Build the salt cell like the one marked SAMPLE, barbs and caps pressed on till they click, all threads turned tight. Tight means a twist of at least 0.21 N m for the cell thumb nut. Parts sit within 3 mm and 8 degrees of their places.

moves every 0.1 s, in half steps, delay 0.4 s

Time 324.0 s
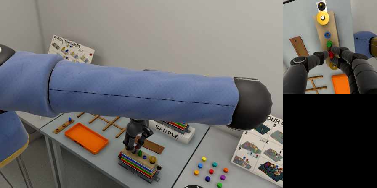C534 R505703436502600502423503436003t500486676i515512678m485512678e553572351

R496496501
hold
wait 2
R501498498498500501500
R501498498497500503500
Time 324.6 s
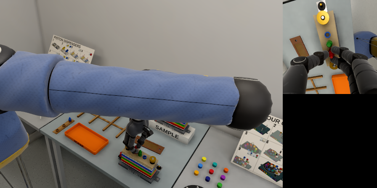C534 R505703436502600503423503436003t500486676i515512678m485512678e553572351

R500500500497500503500
R498502499
R498504499
R498504499
R496504499
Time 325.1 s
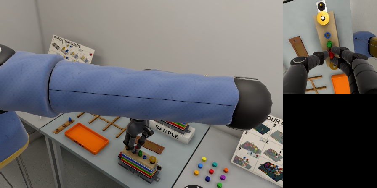C534 R505703436500600501423501436003t500486676i515512678m485512678e553572352

R496504499
hold
hold
hold
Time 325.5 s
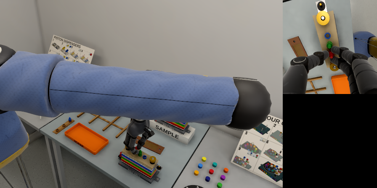C534 R505704436500600501423500436003t500487676i515512678m485512678e553572352

Rt500502500i500498500
hold
Rt500502499m500498499
hold
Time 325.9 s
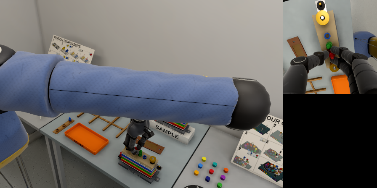C534 R505705436500600500423500436001t500487676i515511677m485511678e553573352

R496494499
R498488499
R498484499
R496486499
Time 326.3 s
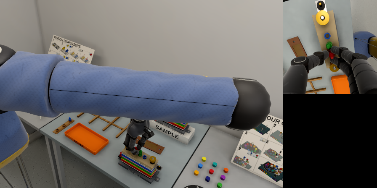C534 R505705436500600501423500436002t500487676i515511678m485511678e553573352

R496490499
hold
hold
hold
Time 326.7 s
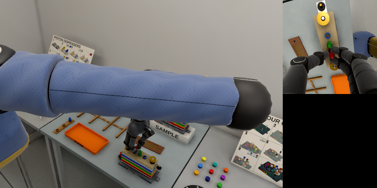C534 R505703436500600501423500436002t500486676i515511678m485511678e553572352

hold
hold
R497498497
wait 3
R499502504495500505500
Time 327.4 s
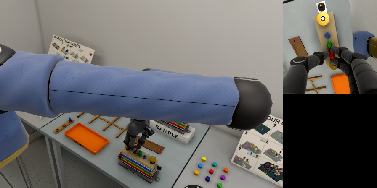C534 R505703436500600501423500436002t500486676i515511678m485511678e553572352

R501506504487500509500
R499506504490500508500
R497504503
R496502499
R497502497
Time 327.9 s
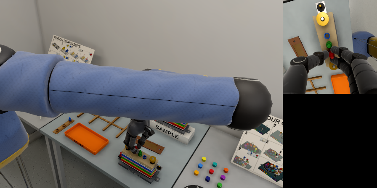C534 R505703436498600499423498436002t500486676i515511678m485511678e553572352

R498502499
R498502499
hold
hold
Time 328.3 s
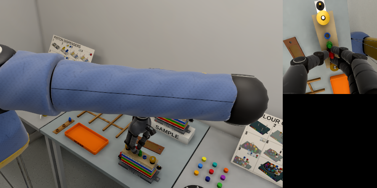C534 R505705436495600495423493436002t500486676i515511678m485511678e553572356

hold
hold
hold
hold
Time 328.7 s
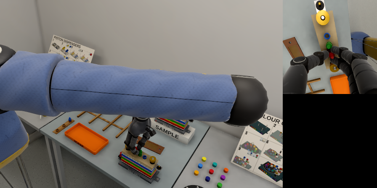C534 R505705436495600495423493436002t500487676i515511678m485511678e553573356

hold
hold
hold
hold
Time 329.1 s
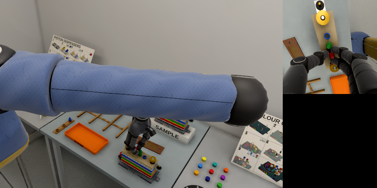C534 R505705436495600495423493436002t500487676i515511678m485511678e553573356

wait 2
Rt500501499i500498499
Rt500501500i500499500m500499500
Rt500499500i500501500m500501500
Rt500498500i500503500m500503500
Rt500496500i500504500m500504500
